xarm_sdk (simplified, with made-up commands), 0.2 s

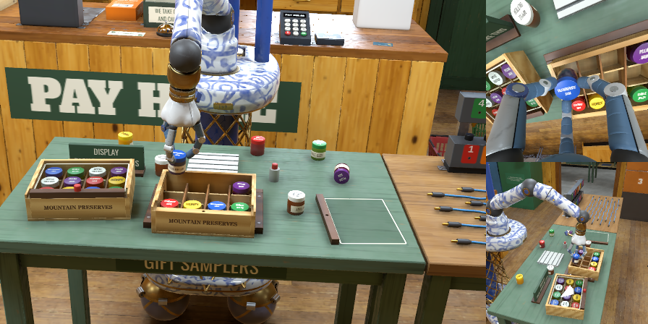R 622 -53 136, -10 -8 -99, 74 66 -13, 38, tips 0 -26 146, 23 13 146, -24 13 146. Base. Camera 1962 109 760, -90 0 -43, -2 100 4
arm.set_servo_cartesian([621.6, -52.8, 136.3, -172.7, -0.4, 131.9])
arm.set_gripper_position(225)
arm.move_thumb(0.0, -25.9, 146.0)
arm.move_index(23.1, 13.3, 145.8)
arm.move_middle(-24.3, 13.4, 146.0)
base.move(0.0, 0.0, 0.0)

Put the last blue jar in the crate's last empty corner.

arm.set_servo_cartesian([627.3, -50.6, 136.4, -172.5, -0.6, 134.7])
arm.set_gripper_position(134)
arm.move_thumb(0.0, -17.3, 143.0)
arm.move_index(12.6, 7.3, 141.8)
arm.move_middle(-14.1, 6.7, 141.9)
base.move(0.0, -0.1, 0.0)
